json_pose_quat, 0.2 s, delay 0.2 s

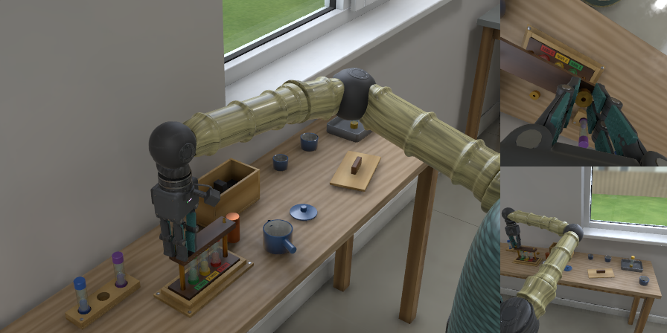R 719 118 139, 0 0 -100, -8 100 0, 23. Camera 11 980 1001, 45 -72 -52, -85 -53 -1
{"arm": {"position": [0.719, 0.118, 0.139], "rotation": [0.002, -0.039, 0.999, -0.001], "gripper": 0.023}}

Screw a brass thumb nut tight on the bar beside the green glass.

{"arm": {"rotation": [0.001, 0.368, 0.930, -0.001], "gripper": 0.018}}
